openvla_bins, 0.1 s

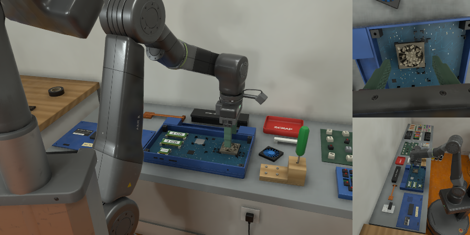R 169 59 1036, 5 88 47, -34 46 -82, 72. Base. Camera 1438, -5 -88 -47

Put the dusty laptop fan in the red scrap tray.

128 133 131 128 128 128 167 128 128 128
